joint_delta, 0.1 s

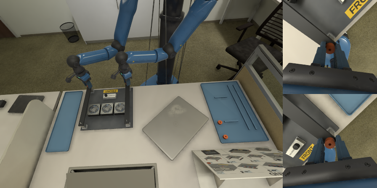R joints 27 24 86 0 -110 169, 515 -441 843, 0 0 -100, -29 -96 0, 31. L joints -50 28 79 0 -107 -169, 415 -179 845, -1 0 -100, -62 -78 0, 23. Torso joints 647. Base. Camera 953 156 1598, -52 -23 -83, -32 94 -6

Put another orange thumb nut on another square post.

R500500501500500498507 L500499501500501500515 B500500500
